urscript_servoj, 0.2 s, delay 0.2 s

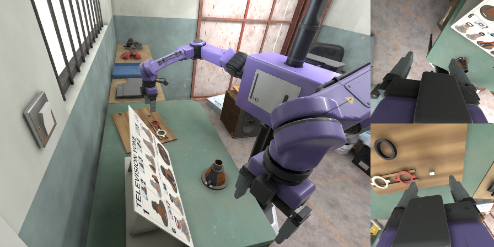R joints 140 88 31 102 -61 -96 48, 435 -486 78, 0 0 -100, -9 -100 0, 82. L joints 152 18 10 84 3 -85 32, 550 300 281, 0 0 -100, 0 -100 0, 94. Torso joints 724. Base. Camera 813 385 638, -48 -66 -58, -84 54 7
servoj([2.4349, 1.5327, 0.5409, 1.7838, -1.0671, -1.6761, 0.8331]) # right
rq_move(33) # right
servoj([2.6536, 0.3159, 0.1685, 1.4576, 0.0510, -1.4791, 0.5587]) # left
rq_move(0) # left
set_torso([0.724])
set_base([0.000, 0.000, 0.0000])

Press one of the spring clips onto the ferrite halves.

servoj([2.4108, 1.5207, 0.5241, 1.7747, -1.0897, -1.6211, 0.8088]) # right
rq_move(141) # right
servoj([2.6527, 0.3153, 0.1688, 1.4567, 0.0513, -1.4795, 0.5590]) # left
set_base([0.000, 0.000, -0.0001])
